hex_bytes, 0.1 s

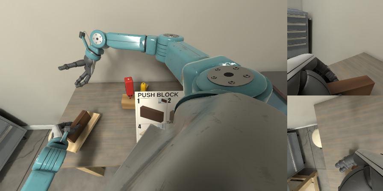R -335 343 407, -80 16 -58, 4 98 22, 96, tips 15 -12 123, 21 106 124, 4 106 125. L -340 529 260, 25 67 70, 95 -4 -31, 19, tips 15 -28 124, 18 -63 125, 4 -62 125. Base. Head -55 49. Camera 627, 0 76 65, 100 0 0

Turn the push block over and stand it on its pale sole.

800800800800800800000800800800800800800800800800800800800800800800F43800800800800800800800800800800800800800800
